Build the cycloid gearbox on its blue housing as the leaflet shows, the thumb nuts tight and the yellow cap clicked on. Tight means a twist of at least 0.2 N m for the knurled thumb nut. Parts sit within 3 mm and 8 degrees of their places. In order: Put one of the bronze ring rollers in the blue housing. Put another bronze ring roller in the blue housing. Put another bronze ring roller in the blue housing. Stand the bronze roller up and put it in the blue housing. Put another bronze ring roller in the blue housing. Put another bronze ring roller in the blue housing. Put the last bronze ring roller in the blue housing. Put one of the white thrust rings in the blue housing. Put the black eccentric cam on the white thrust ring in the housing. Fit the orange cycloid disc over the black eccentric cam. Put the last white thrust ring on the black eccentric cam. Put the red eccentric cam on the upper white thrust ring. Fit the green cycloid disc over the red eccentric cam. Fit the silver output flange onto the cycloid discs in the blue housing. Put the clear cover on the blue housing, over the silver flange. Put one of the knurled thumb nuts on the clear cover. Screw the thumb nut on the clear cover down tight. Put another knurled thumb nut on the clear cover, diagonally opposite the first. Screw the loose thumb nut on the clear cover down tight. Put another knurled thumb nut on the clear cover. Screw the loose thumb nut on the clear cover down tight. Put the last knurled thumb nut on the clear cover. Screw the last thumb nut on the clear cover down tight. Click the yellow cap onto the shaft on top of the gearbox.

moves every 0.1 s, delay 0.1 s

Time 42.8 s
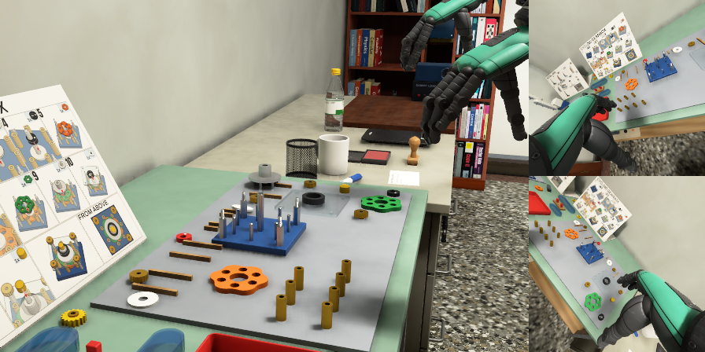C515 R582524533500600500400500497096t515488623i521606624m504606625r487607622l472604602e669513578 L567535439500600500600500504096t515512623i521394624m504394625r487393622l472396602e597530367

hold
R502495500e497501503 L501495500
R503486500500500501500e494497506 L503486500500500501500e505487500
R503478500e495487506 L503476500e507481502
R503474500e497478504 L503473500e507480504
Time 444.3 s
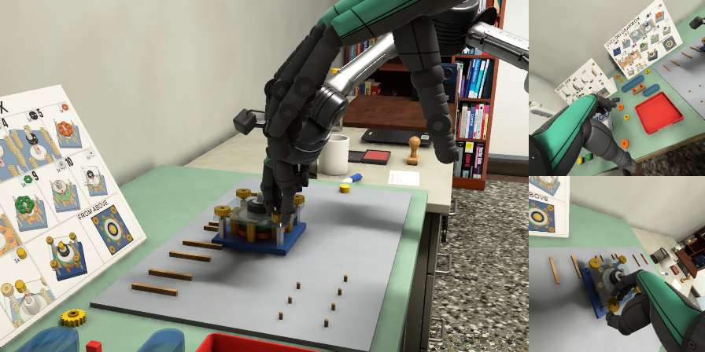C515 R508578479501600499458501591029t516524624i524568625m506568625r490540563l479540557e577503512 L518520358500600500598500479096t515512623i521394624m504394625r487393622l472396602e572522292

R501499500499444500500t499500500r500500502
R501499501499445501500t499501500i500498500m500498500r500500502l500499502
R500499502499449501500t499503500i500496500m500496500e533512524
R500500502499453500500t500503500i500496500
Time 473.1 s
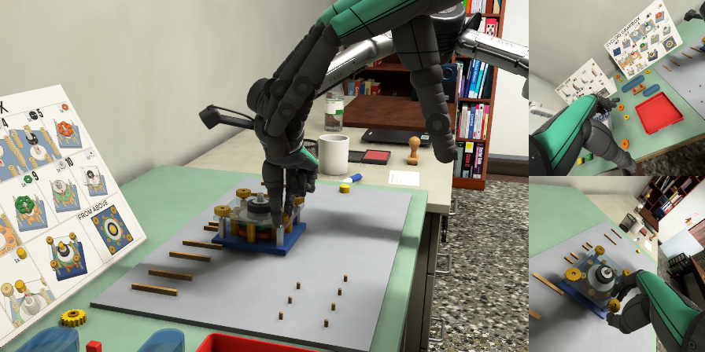C515 R507578479501600499515501599029t514523625i524568625m506566625r490541558l478541552e568505503 L518520358500600500598500479096t515512623i521394624m504394625r487393622l472396602e572522292

R500500500500447500500t501501500i500501500r500501504l501497503
R500500500500447500500t501502500i500501500r500500505l501498504
R500499500499447500500
R501499500499448500500
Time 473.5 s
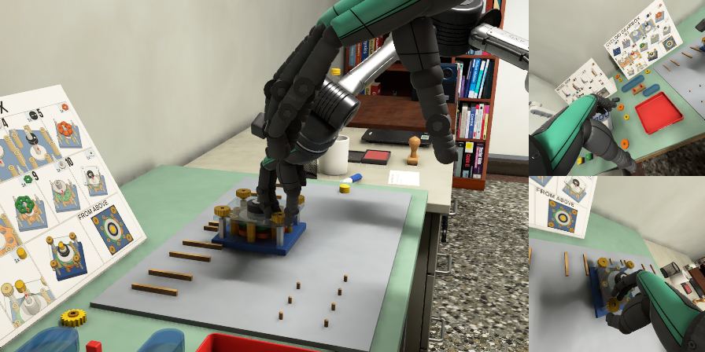C515 R507578479501600500440501580030t515524625i524569625m506569625r490541561l479539555e580504516 L518520358500600500598500479096t515512623i521394624m504394625r487393622l472396602e572522292

R501499501499448501500t500502500i500499500m500499500r500500504l500500503
R500500501499449501500t500506500i500495500m500495500l500500503e533512524
R500500501499452500500
R499499501499462501500t500505500i500495500m500495500
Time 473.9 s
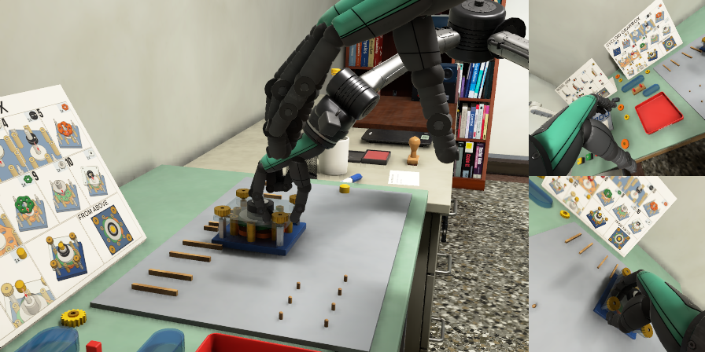C515 R508578479501600500401501516026t515526625i524568625m506568625r490540565l479539559e595508528 L518520359500600500598500479096t515512623i521394624m504394625r487393622l472396602e572522292

R499499501499480501500t501508498i499496499m500497499r500500499
Rt502520493i498491497m499492496r500500497l500500498
Rt502527489i498488495m499489494l501500497
Rt501523491i499489496m500491495r500500497
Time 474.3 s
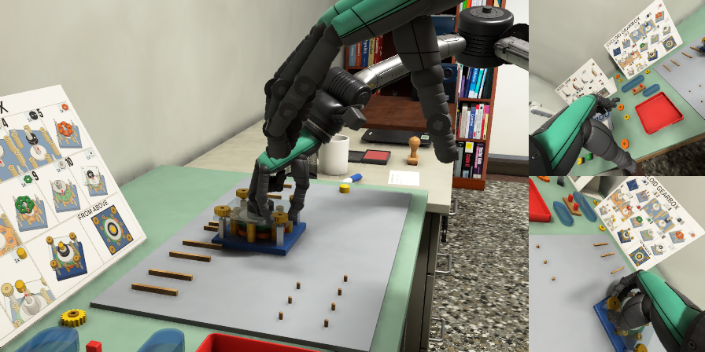C515 R508578479500600500402500481020t516530625i524565625m506564625r490541565l479539559e600511531 L518520358500600500598500479096t515512623i521394624m504394625r487393622l472396602e572522292

R500499500500510500500t501524491i498487496m500490496r500500497l501501497
R500499500500528499500t501527490i498485496m500488496e490507498
R500499500500543500500t502527489r500500497l500500498
R499500500500551500500t503526490i498486496r499500497l500500498
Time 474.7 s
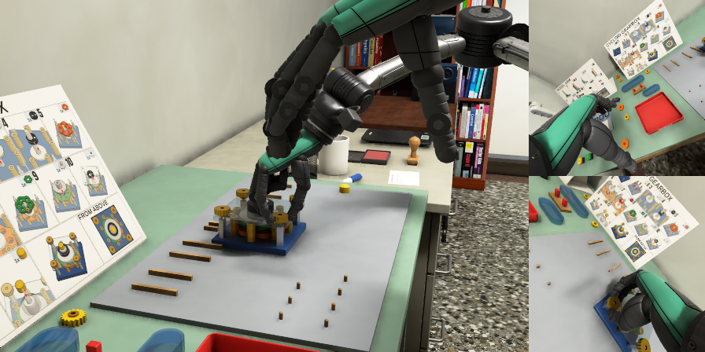C515 R508578479501600499400501499018t515532624i524565625m506563625r491541561l479540555e598512531 L518520358500600500598500479096t515512623i521394624m504394625r487393622l472396602e571522292

R499500501500553500500t503523492i497488497m500490496l500500498
R499500501500554500500t503520493i498491497m500492496r500501497l500501498
R499500501501554500500t503516495i498493498m500494498l500501498
R499500501501554499500t502513496i499495498m500496498r500501498e463495463
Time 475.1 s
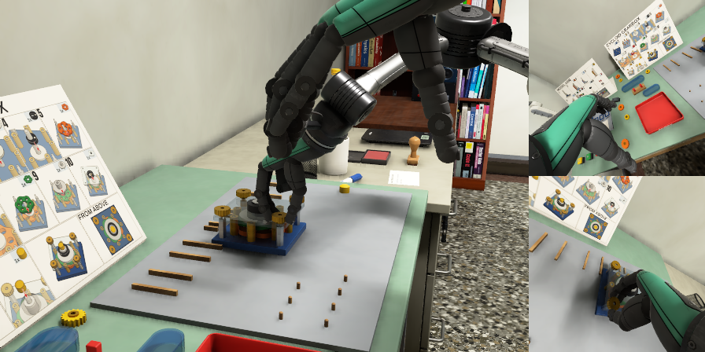C515 R508578479500600498434501575018t514530624i524564625m506563625r490541558l479540553e581510519 L518520358500600500598500479096t515512623i521394624m504394625r487393622l472396602e571522292

R500499501501555499500t502512497i499496499m500498499r500501499l500501499
R500500501500555499500t503512497i499497499l500501499e471499463
R500500501500554499500t502508498i499498499e476495463
R500499502500554499500t501502500i500499500m500499500l500499500e480494464
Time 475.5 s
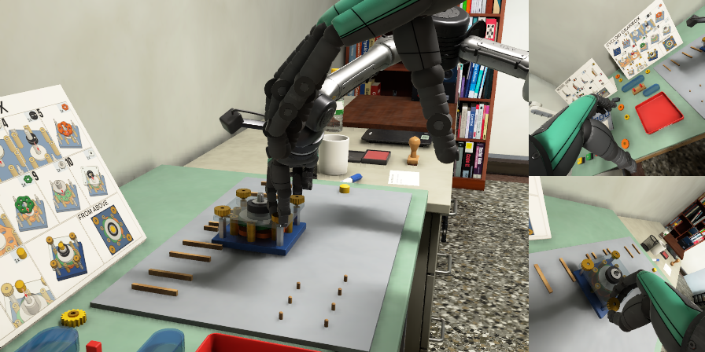C515 R508578479500600498497502600019t514529624i524564625m507563625r490542557l478541551e570509508 L518520358500600500598500479096t515512623i521394624m504394625r487393622l472396602e572522292

R500500502500547499500t500499500i500501500m500501500r500499500
R500499501500527499500t500499500
R501500501500501499500t501499500i500503500m500502500
R500500501500474500500t501499500i500503500m500503500
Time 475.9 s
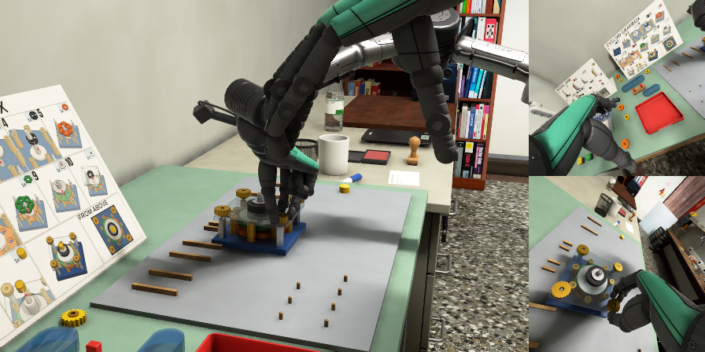C515 R507578479500600499556500583023t512526625i524564625m507564625r490541557l478540551e564509497 L518520358500600500598500479096t515512623i521394624m504394625r487393622l472396602e572522292

R500500500500456500500t501498499i500503500m500504500
R501500500500448500500t501498499
R501499500499447500500
R501499500499447500500
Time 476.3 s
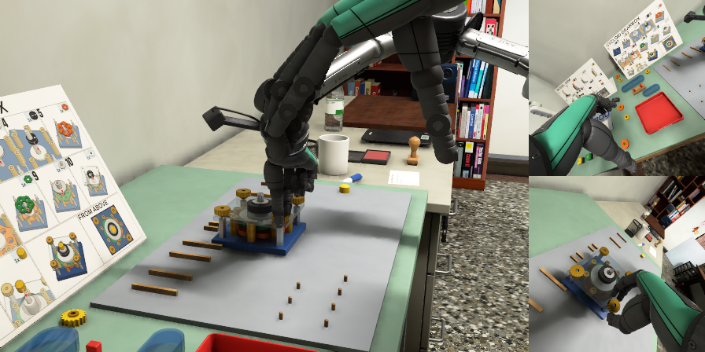C515 R507579479501600499505501600028t514524624i524567625m507567625r490541557l478540551e569505504 L518520358500600500598500479096t515512623i521394624m504394625r487393622l472396602e572522292

R500499500500447500500r500500503l500500503
R500500500500447500500t501501500i500501500m500501500r500499504l501499503
R501500500500447500500r499501505l501499506
R501500501499447501500r500500505
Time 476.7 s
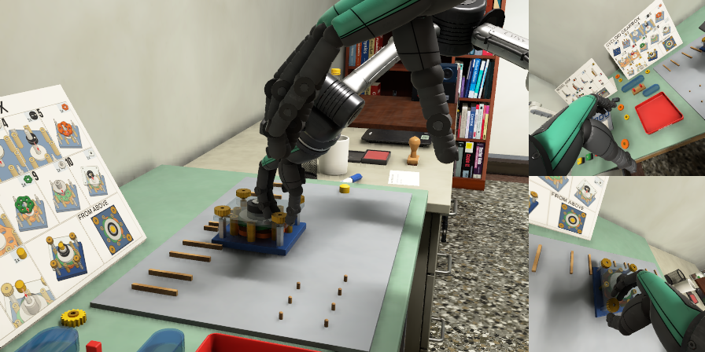C515 R507578479502600499433501574030t514523624i524568625m507568625r491541559l478540553e582504518 L518520358500600500598500479096t515512623i521394624m504394625r487393622l472396602e572522292

R500500501499448501500t500503500i500497500m500497500r500500506l500500505
R500500501499451500500t500504500i500496500m500496500r500499504e530511521
R500500501499455500500i500496500
R499499501499471501500t500503500i499501500m500496500
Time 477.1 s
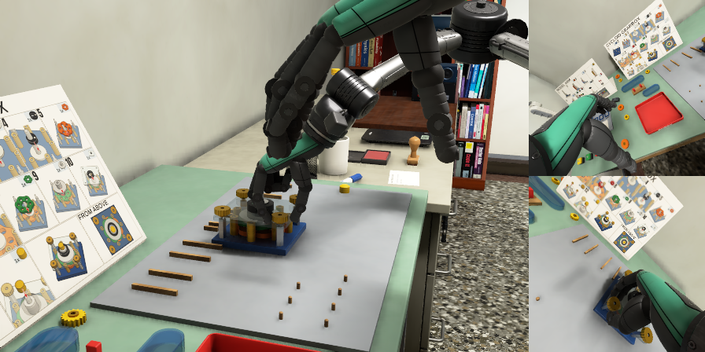C515 R508578479501600500400501507026t515526624i524567625m507567625r490540566l478539559e596509529 L518520359500600500598500479096t515512623i521394624m504394625r487393622l472396602e572522292

Rt500503500m500501500
Rt500499500i499499500m500501500
Rt501510497i499493498m500495498r500500499l501500499
R500500500499502500500t502519494i499488497m499490496r500500497l501500497
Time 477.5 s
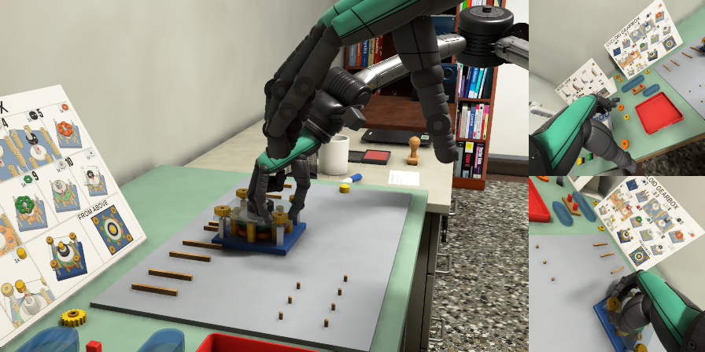C515 R507578479500600500402500481024t515528624i523567625m507566625r490540566l478539560e600510531 L518520358500600500598500479096t515512623i521394624m504394625r487393622l472396602e572522292

R501501500500518499500e494507500
R501500500500537499500t503523492i499488496m499490496r500500497e485509496
R500500500500548500500t504526490i498485495m500489496r500500497l501500498
R500500500500553500500t504530487i497483494m500488495l501500498
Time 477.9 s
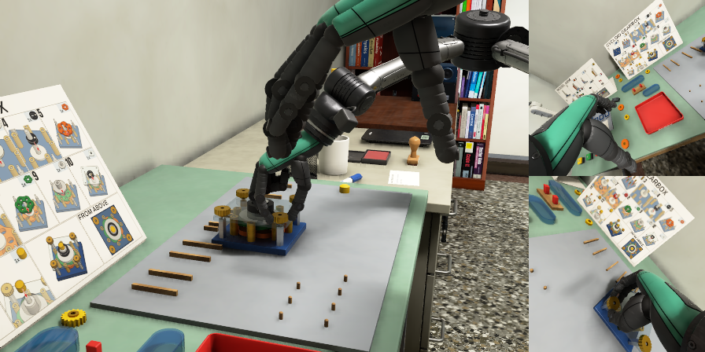C515 R508578479501600499400501507018t514530623i524565625m506562624r490540563l479539557e597513531 L518520359500600500598500479096t515512623i521394624m504394625r487393622l472396602e572522292

R499499500501554500500t505533485i497482493m500487494r500500497l500500498
R499499499501554500500t506534484i497481493r500500497l500500498
R499500500501555500500t507532486i497483494m499489495l500500498e461490462
R498499500501555500500t508528488i497485495m499491496r500501497l500501498
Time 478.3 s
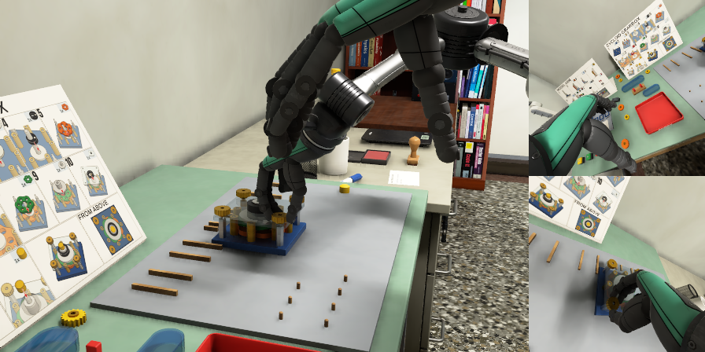C515 R508578479501600498441502581016t512532623i525564624m506560623r490540559l479540554e579509517 L518520358500600500598500479096t515512623i521394624m504394625r487393622l472396602e571522292

R498499501501555499500t508525490i497487496m500493497l500501498
R499500501500554499500t508520493i498490497m500495498e474500465
R499500502500554500500t503510498i499495499m500498499r500500501l501500500e478491462
R498499502501554500500t499500500i500500499m499500500r500499501l500499501
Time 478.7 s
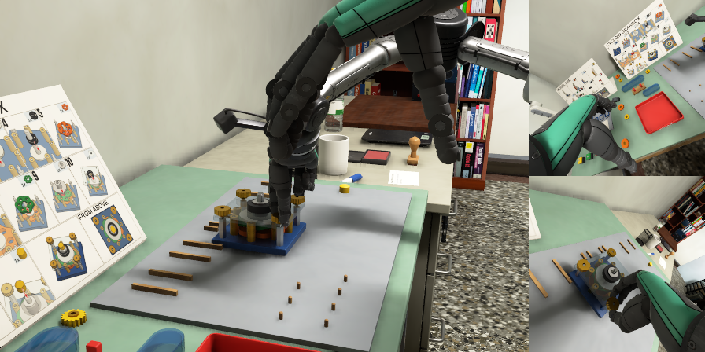C515 R508579479501600498507502600016t512531623i524563625m506560623r490541557l479540552e569509506 L518520358500600500598500479096t515512623i521394624m504394625r487393622l472396602e572522292

R498499502501538500500t499500500i500501500m500501500
Rt501500500i500502500m500502500
R500500502500488500500t502499500i500503501m500502500
R500499501500464500500t502498499i500504500m500503500e512486514
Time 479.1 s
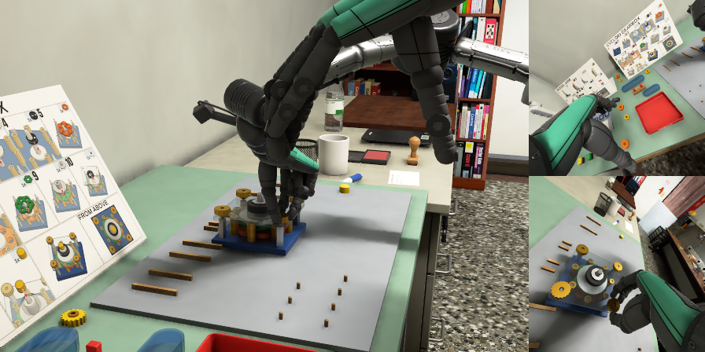C515 R507578479500600499556501583021t509527624i524564625m505562624r490540558l478540553e564510498 L518520358500600500598500479096t515512623i521394624m504394625r487393622l472396602e572522292

R500499501500451500500t502499499i500502500m500503500
R501500500500447500500i500500499m500502500
R501500500500447500500i500499500
R501499500500447500500t501501500
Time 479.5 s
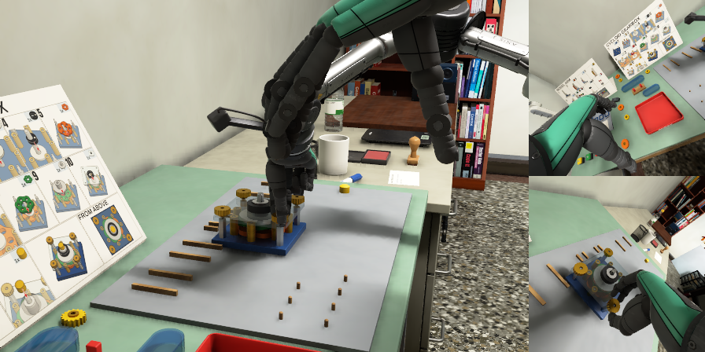C515 R507579479501600499496501600026t511525623i524567625m505565624r490540558l478540553e571505506 L518520358500600500598500479096t515512623i521394624m504394625r487393622l472396602e572522292

R500499500500447500500t500501500m500499500
R500499500500447500500t501499500i500501500m501501500r500500503l501500502
R501500500499447500500t502499501m501502501l501500504
R501499501499447501500t503499501i499501500r500501507l500500506
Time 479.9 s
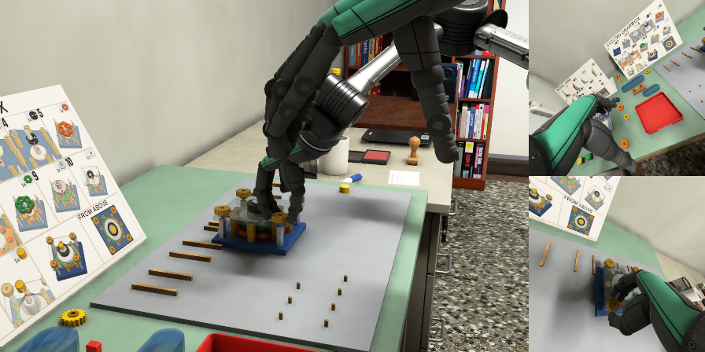C515 R508578479502600500426501567025t512526623i524567625m505565624r490540559l478539553e584504520 L518520358500600500598500479096t515512623i521394624m504394625r487393622l472396602e572522292

R500500501499449501500t503505501i499497501m501498501e533511524
R500500501499452500500t502509501m500496501l500500503
R499499501499463501500t501504500
R499500501499481501500i500500499m500501500
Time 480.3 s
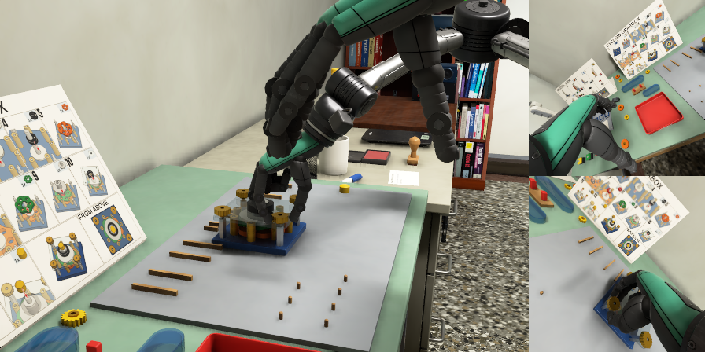C515 R508578479501600500400501498023t515528624i524566626m506566625r490540565l478539559e598509530 L518520359500600500598500479096t515512623i521394624m504394625r487393622l472396602e572522292

Rt501513495i499491497m500494497r500500499l500500499
Rt503530488i498483494m500487493r500500497l500500497
R500499500t505542479i497477492m499480490l501500497
Rr500500497
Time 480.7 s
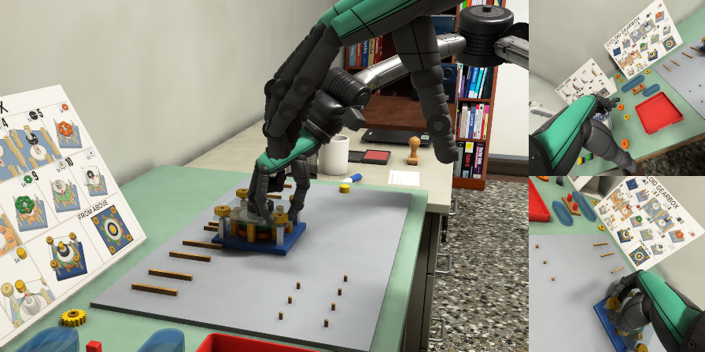C515 R507578479500600500402500482019t515530624i524565625m506563624r490541565l479539558e600510531 L518520358500600500598500479096t515512623i521394624m504394625r487393622l472396602e572522292

Rr499500497l501501498
R501498499i497478491m499483492l500500498
Rr500500497l500500498
Rt505538481i496478492r500501497l500500498
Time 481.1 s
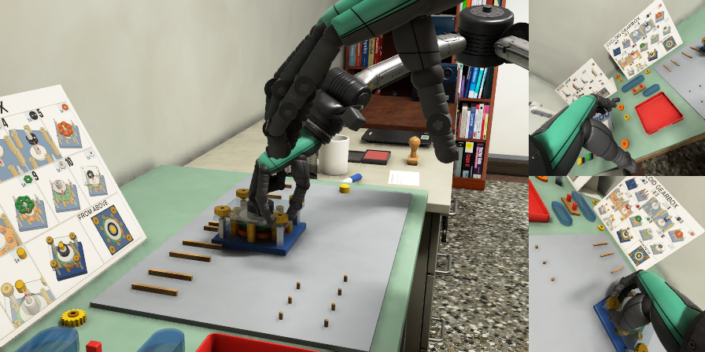C515 R508578479500600499402500482017t515532624i524565625m506562624r490540561l479540555e600510531 L518520359500600500598500479096t515512623i521394624m504394625r487393622l472396602e572522292

Rt506536482i495480492m499484492l500501498
Rt507533484i495481493m500487494r500501497l500501498
Rt506528488i497483494m500490495l500501498
R500498499500501500500t506525491i498484495m501491497r500501498l500501498
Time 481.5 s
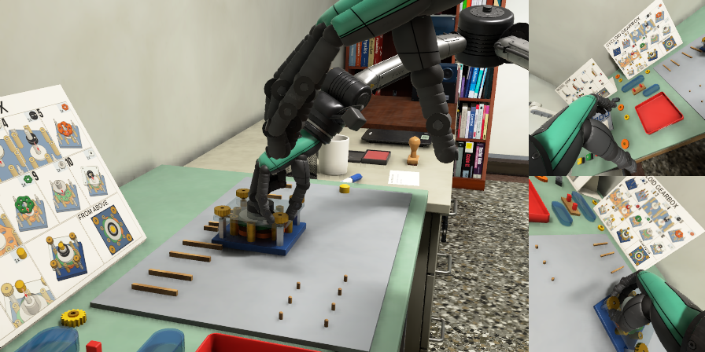C515 R508578479500600499402500482016t513532623i523565625m505561624r490541558l478541553e600510531 L518520359500600500598500479096t515512623i521394624m504394625r487393622l472396602e572522292

R500498499500513500500t506528488i498483494m500490495
R500498499500527500500t506531486i498481493m500488495r499501499l500501499
R500498499500534500500t506530487r499501499
R500498499500536500500t507530487e480488485
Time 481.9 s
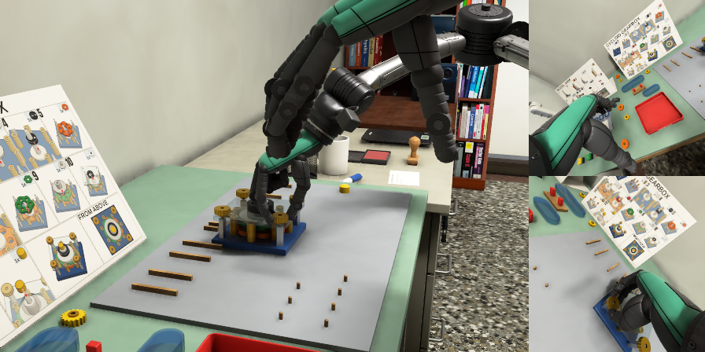C515 R508578479501600499400501501016t513532623i525565625m505561624r490542556l478542551e598509530 L518520359500600500598500479096t515512623i521394624m504394625r487393622l472396602e572522292

R499498499500536500500r500501500
R499498499501536500500
R499498499501536500500
R499498499501536500500i495483494m500490496
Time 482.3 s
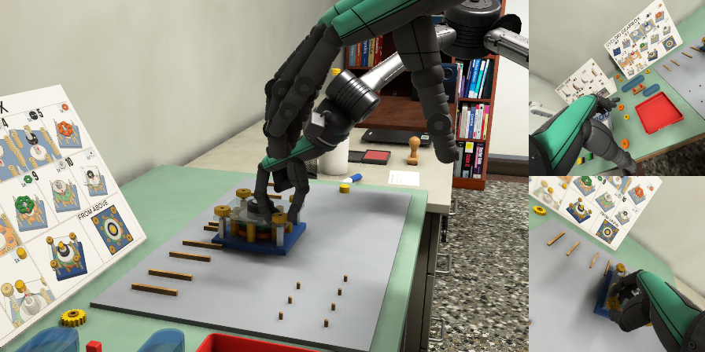C515 R508578479501600499413501550015t513532623i526564625m505560624r490543556l478542551e589505524 L518520358500600500598500479096t515512623i521394624m504394625r487393622l472396602e572522292

R498498499500536500500t508529488
R498498500500536500500e475496474
R498498500500536500500t508528488m500491496
R498498500501535500500i497483494
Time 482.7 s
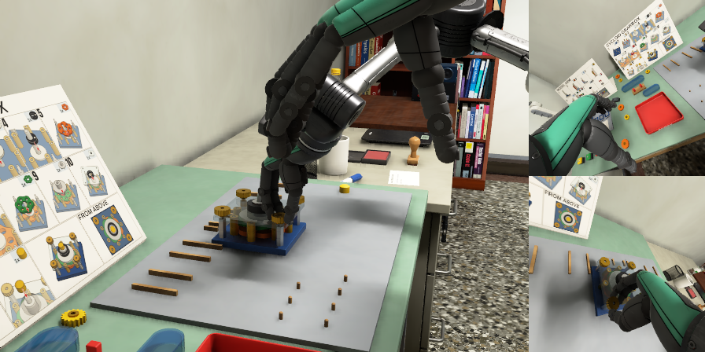C515 R508578479501600498450502587016t513531624i524564625m505560624r490543556l478542551e579504515 L518520358500600500598500479096t515512623i521394624m504394625r487393622l472396602e572522292

R498499501501524500500
hold
hold
R499498501500512500500
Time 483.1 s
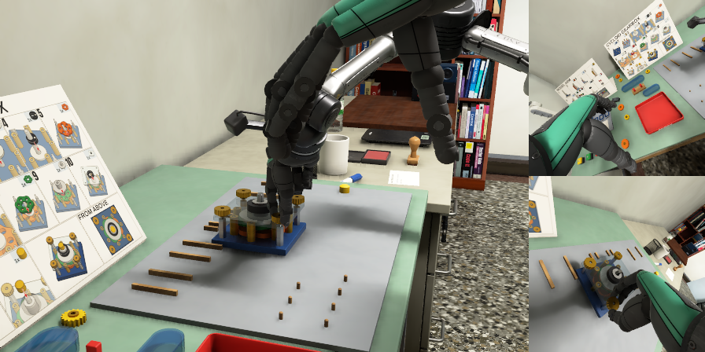C515 R508578479501600499481501598016t513531624i524564625m505560624r490543556l478542551e573505509 L518520358500600500598500479096t515512623i521394624m504394625r487393622l472396602e572522292

R500498501500523500500
R499499501500528500500
R500498501500528500500
R500498501500529500500
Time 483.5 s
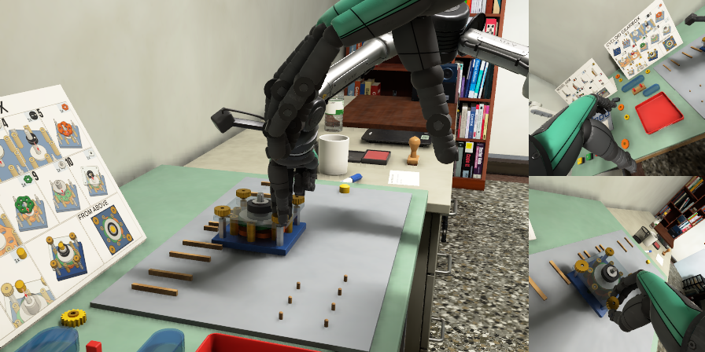C515 R508578479501600499507501600016t513531624i524564625m505560624r490543556l478542551e569506505 L518520358500600500598500479096t515512623i521394624m504394625r487393622l472396602e572522292

R500499502501527500500t510528488
R500499502501517500500
R500498502500507500500
hold
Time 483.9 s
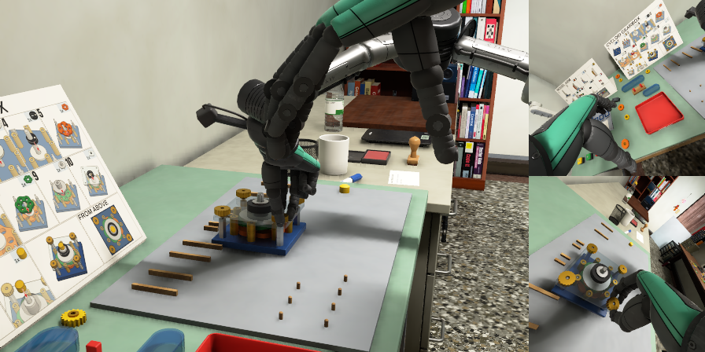C515 R508578479501600499540501592016t511531623i524564625m505560624r490543556l478542551e565509500 L518520358500600500598500479096t515512623i521394624m504394625r487393622l472396602e572522292

Rt513528488m500492496
R500499502500503500500e499497497
R500499502500513500500e497493490
R500498501500521500500t514529488
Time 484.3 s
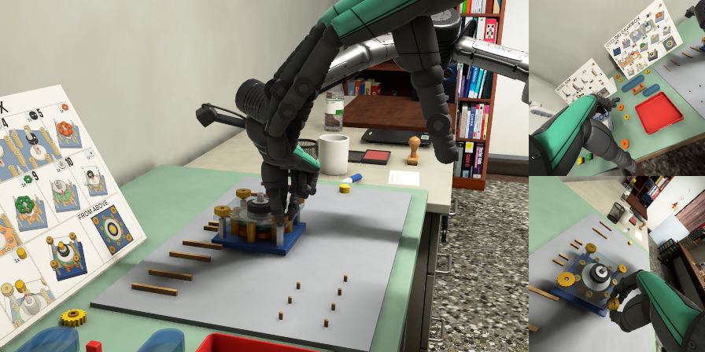C515 R508578479501600499542501591016t511531623i524564625m505560624r490543556l478542551e565509500 L518520358500600500598500479096t515512623i521394624m504394625r487393622l472396602e572522292

R500498501501517500500
Rt515530487i497483493m500491496
hold
hold
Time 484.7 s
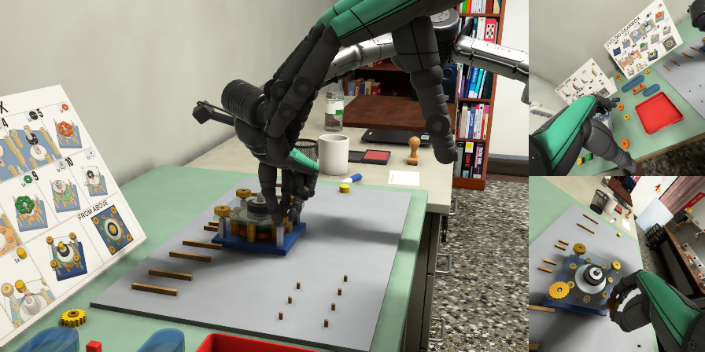C515 R508578478501600499559500581016t511531623i524564625m505560624r490543556l478542551e564509496 L518520358500600500598500479096t515512623i521394624m504394625r487393622l472396602e572522292

R500498502500498500500t508516495i498491497m500496498
R500498502500495500500t499500500i500500501m499500500
R500498502500494501500t500499500i500501500m500501500
R500499502500495501500t500499500i500502500m500502500
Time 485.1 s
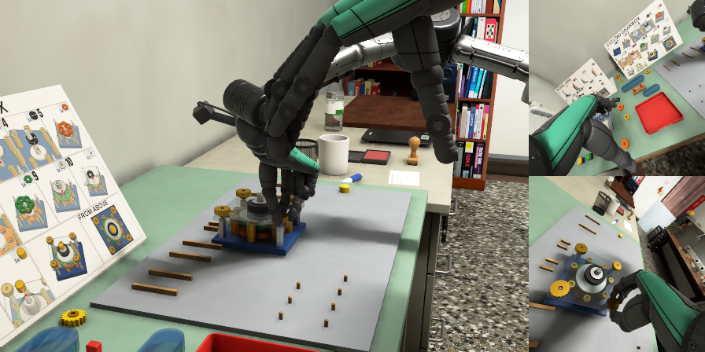C515 R508578479501600499555500583017t511531624i524564625m505561624r490543556l478542551e564509497 L518520358500600500598500479096t515512623i521394624m504394625r487393622l472396602e572522292

R501499501500497500500t501499500i500502500m500502500
Rt501498500i500503500m500503500
Rt503494500i500505500m500506501r500498504l501498503
Rt505494500i500504500m501506501r500499504l500499503
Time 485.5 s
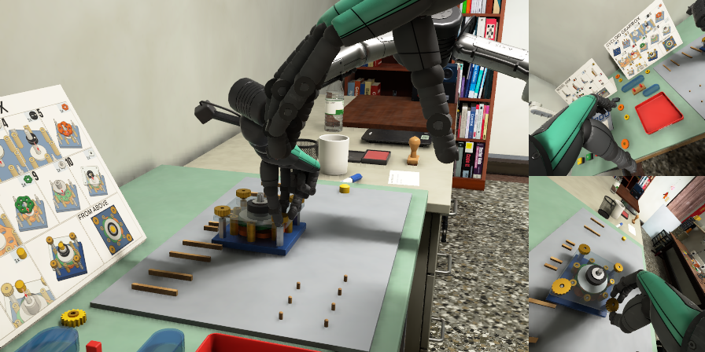C515 R508578479500600499551501586023t510527624i524567625m505563624r490543556l478542551e565508498 L518520358500600500598500479096t515512623i521394624m504394625r487393622l472396602e572522292

Rt505496500m501505501r500498507l501498506
R500500500t503499500r500500504l500499503
R500494500t501501500i499500500r500500504
R500484500r500500502l500500502
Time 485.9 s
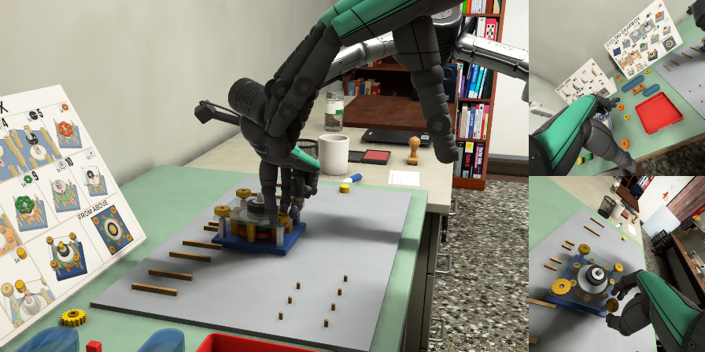C515 R508578479500600499551501586033t515522624i524570625m506570625r490541562l478540556e565508498 L518520358500600500598500479096t515512623i521394624m504394625r487393622l472396602e572522292

R501473501500499500500r500500502e505485500
R502466503500498500500r500500502e508476497
R505471511500496500500m500501500r500500501l501500502e513476504
R510485522500491500500r500499501e518484518
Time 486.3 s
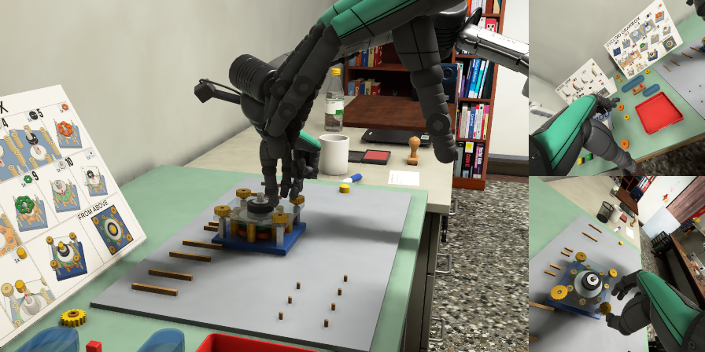C515 R508568480500600499550501587032t515523624i523570625m506570625r490541565l478540558e567502497 L518520358500600500598500479096t515512623i521394624m504394625r487393622l472396602e572522292

R515499534500487500500r500499501e523491530
R517505543500484500500l500499501e529495537
R519508546500482500500e533498538
R520510546501482500500
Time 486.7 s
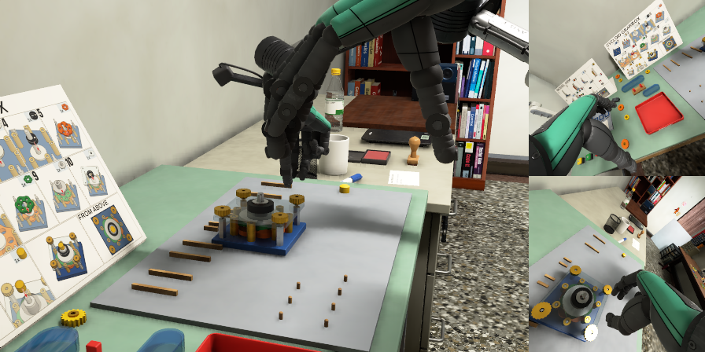C515 R514566493500600499534501594033t515523624i523570625m506571625r490540566l479539559e577497508 L518520358500600500598500479096t515512623i521394624m504394625r487393622l472396602e572522292

R520509545501482500500
R520509545500482499500e541514537
R520510545500482499500e544526538
R520511546501482500500e548534536
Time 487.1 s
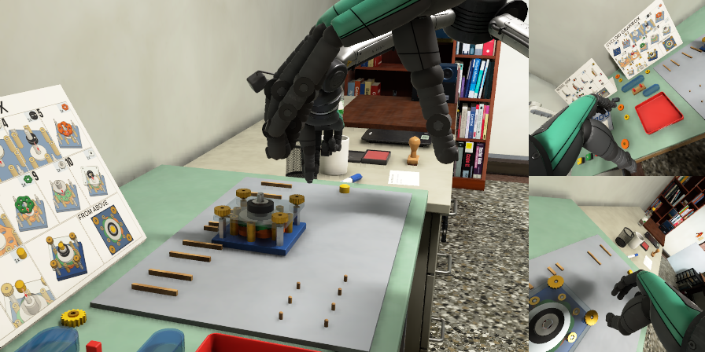C515 R522570512501600499507501600033t515523624i523570625m506571625r490540566l478539560e594500524 L518520358500600500598500479096t515512623i521394624m504394625r487393622l472396602e572522292

R520511546501482500500e551539531
R520510545500482500500e552540524
R521510546500482500500e553538516
R520510546501482500500e551533508
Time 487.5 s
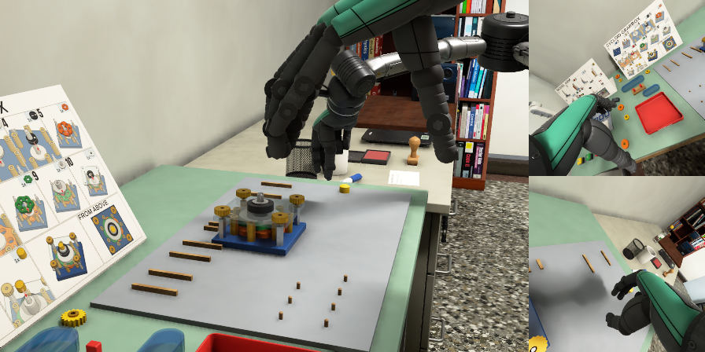C515 R531574531501600499480501598033t515523624i523570625m506571625r490540566l478539560e615515537 L518520359500600500598500479096t515512623i521394624m504394625r487393622l472396602e572522292

R520510545501482500500
R519509544500483500500
R518510540500485500500
R515511534500487500500
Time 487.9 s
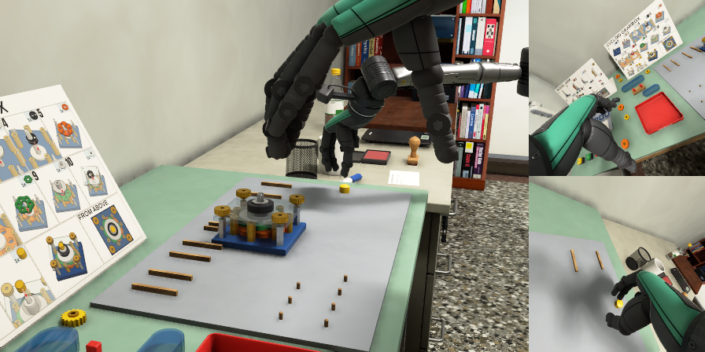C515 R540579550501600499455501589033t515523624i523570625m506571625r490540566l478539560e636529539 L518520358500600500598500479096t515512623i521394624m504394625r487393622l472396602e572522292

R511512523501490500500
R506513512501495500500
R502510505500498500500
hold
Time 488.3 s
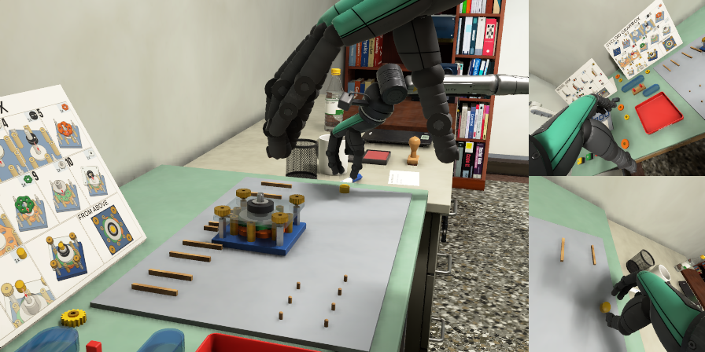C515 R545584561501600500443501582033t515523624i523570625m506571625r490540566l478539560e644534537 L518520359500600500598500479096t515512623i521394624m504394625r487393622l472396602e572522292

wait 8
R500500500
hold
hold
R500508499500500501500
